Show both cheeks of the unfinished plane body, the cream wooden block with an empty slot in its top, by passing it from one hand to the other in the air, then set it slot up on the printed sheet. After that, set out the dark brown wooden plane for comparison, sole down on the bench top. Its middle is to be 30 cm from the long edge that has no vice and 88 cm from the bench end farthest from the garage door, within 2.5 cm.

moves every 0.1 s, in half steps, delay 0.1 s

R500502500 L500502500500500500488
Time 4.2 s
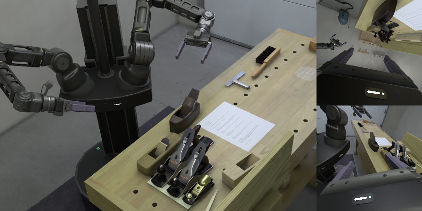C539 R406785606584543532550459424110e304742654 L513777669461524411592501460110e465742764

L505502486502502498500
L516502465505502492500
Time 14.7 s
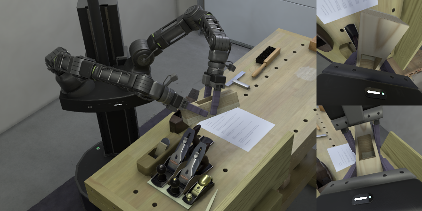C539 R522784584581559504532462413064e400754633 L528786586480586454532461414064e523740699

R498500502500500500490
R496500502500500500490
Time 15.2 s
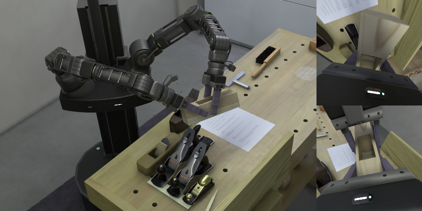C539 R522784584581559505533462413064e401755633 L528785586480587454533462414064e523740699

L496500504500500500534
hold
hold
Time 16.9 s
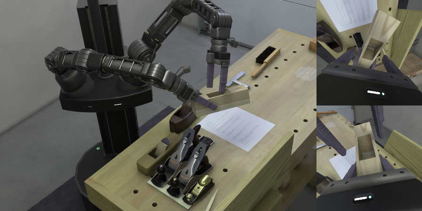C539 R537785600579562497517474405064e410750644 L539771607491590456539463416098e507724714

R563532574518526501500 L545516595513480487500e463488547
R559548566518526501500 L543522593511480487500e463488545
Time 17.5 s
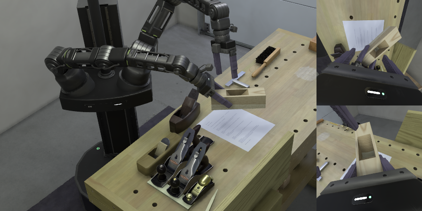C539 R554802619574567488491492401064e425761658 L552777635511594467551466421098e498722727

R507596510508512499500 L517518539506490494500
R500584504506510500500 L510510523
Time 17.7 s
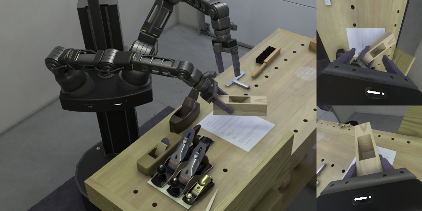C539 R557814621572568486484497401064e428767660 L556780641515594470554467422098e496722730

R498568502504506498500
R498548500
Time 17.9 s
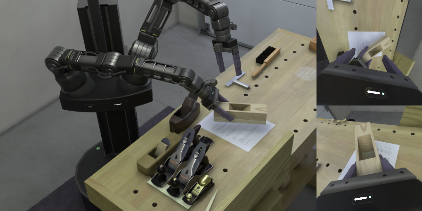C539 R557824622571569485480499402064e429772661 L557781644517594472555467423098e495722731

R498534498
R500518500
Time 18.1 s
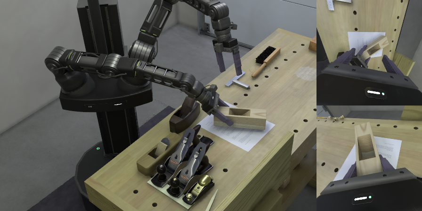C539 R557831622571569485479500402064e429775661 L557781644517594472555467423098e495722731

R498508502
hold
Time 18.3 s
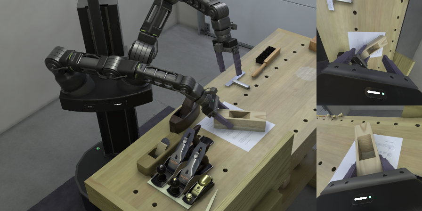C539 R557833622571568485479500402064e429776661 L557781644517594472555467423098e495722731

hold
R498498500
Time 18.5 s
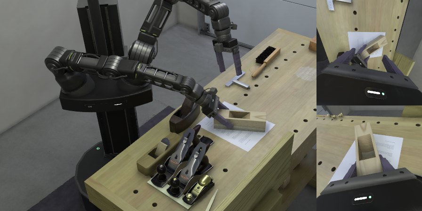C539 R557833622571568485479500402064e429775661 L557781644517594472555467423098e495722731

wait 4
R498496498 L496502500
hold
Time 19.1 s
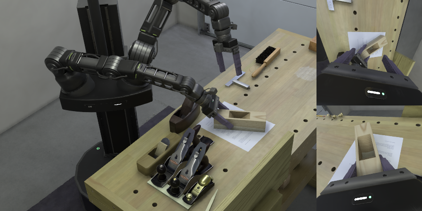C539 R557833622571568485479500402064e429776661 L557781644517594472555467423098e495722731

hold
hold
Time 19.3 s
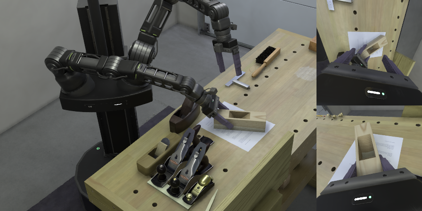C539 R557833622571568485479500402064e429776661 L557781644517594472555467423098e495722731

hold
R500496502500500498520
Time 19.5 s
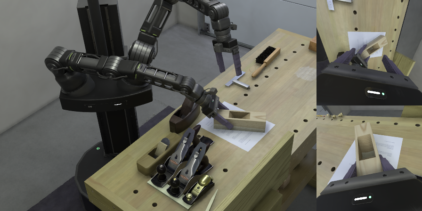C539 R557833622571568485479500402064e429776661 L557781644517594472555467423098e495722731

hold
hold
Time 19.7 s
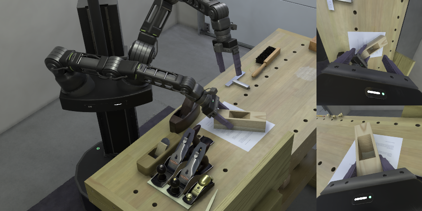C539 R557832622571569485479500402064e429777661 L557781644517594472555467423098e495722731

hold
hold
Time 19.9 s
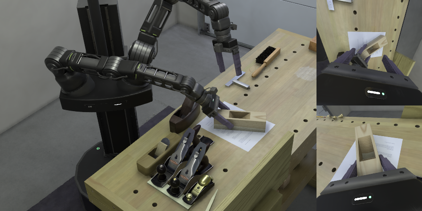C539 R557831622572568485479500402074e429777661 L557781644517594472555467423098e495722731

R496506500
hold
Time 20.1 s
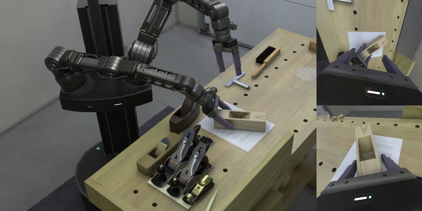C539 R557832622572568485479500402084e429776661 L557781644517594472555467423098e495722731

hold
R494488500
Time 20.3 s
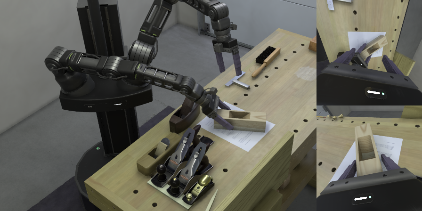C539 R557832622572568485479500402084e429776661 L557781644517594472555467423098e495722731

R490464499
R484436495
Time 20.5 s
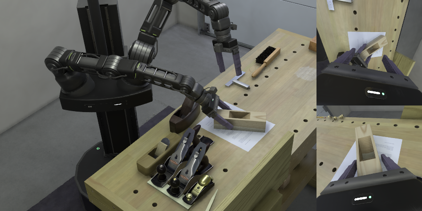C539 R557830621572568485479500402084e429775661 L557781644517594472555467423098e495722731

R477414492
R473400490
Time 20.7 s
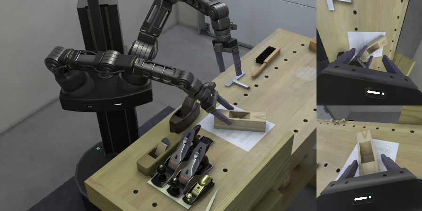C539 R555819620572568485479500402084e426763659 L557781644517594472555467423098e495722731

R471396492
R463400493
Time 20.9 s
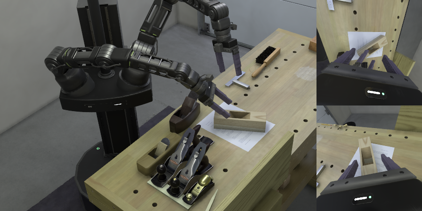C539 R552807619572568485479500402084e423755658 L557781644517594472555467423098e495722731

R451406491
R433418491e446408506 L486502497502498500500
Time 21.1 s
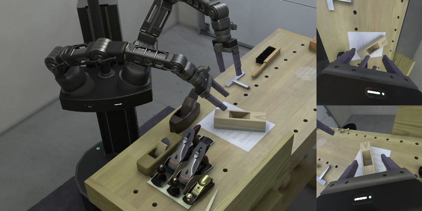C539 R548799618572568485479500402084e421751658 L557781644517594472555467423098e495722731

R415436492500500502500e435400515 L467506492508494499500
R401456493e425404517 L447512486514492497500e489484483
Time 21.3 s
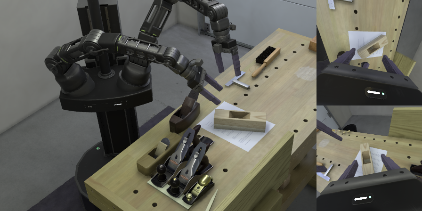C539 R538788617572568485479500402084e410734659 L554782643518595475557469424098e494721730

R391478494e417418514 L426518479518490497500e488480475
R389494494 L416526478520486499500e487478465
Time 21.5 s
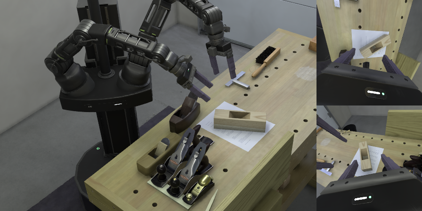C539 R526785617572568485479500402084e400724661 L546783641520596482559474424098e493719727

R389502494 L414532476522486498500e491474455
R389506496 L414538476522486498500e492474446
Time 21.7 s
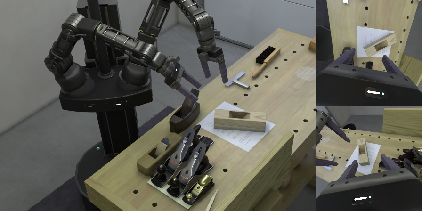C539 R513785616572568484479500402084e390718660 L537787638521597491563479425098e492716722

R390508498 L416542476520486499500e492476438
R390508498 L416548478520488501500e493480432
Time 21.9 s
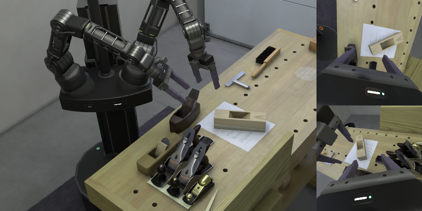C539 R501786616572568484479500402084e379714661 L527792635523597501567485428098e491713716

R390506498 L418552478520488501500
R390506498 L424556479518488499500
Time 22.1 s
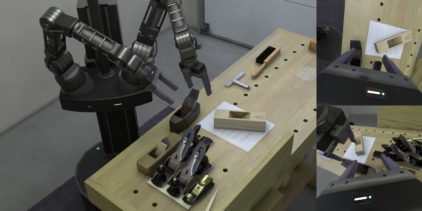C539 R492786615572568484479500402084e374712661 L520796633522597507570490429098e490712712

R390506498 L428560481516490499500
R398506497 L435558483514490499500
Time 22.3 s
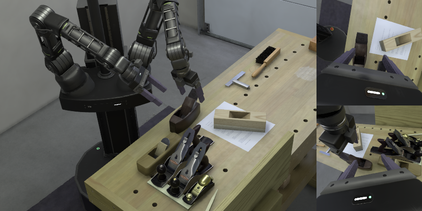C539 R476786615572568484479500402084e359709664 L510804630523596517574495433098e488710698

R410504499 L445552486512492499500
R428504499 L459542491508494501500
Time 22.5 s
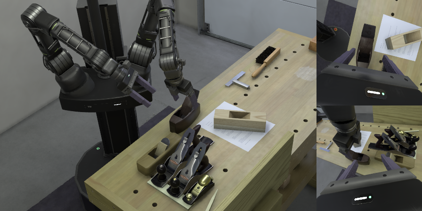C539 R466787615572568484479500402084e351708667 L504810629523595523576498435098e486709689

R450504500 L473532494506496502500
R470504500 L484520495
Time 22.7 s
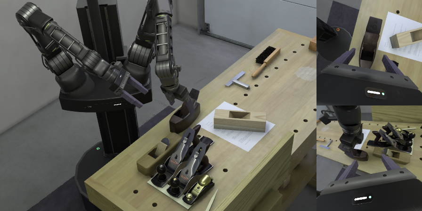C539 R461787615572568485479500402084e348708668 L501813628522594526577499436098e485709686

hold
R498500502 L498502502
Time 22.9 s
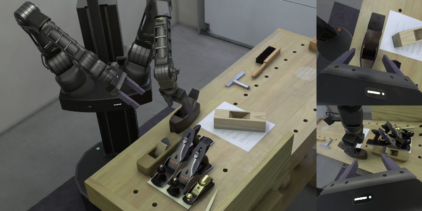C539 R459787614572568485479500402084e346708670 L500815627522594527577500436098e484710683

hold
hold
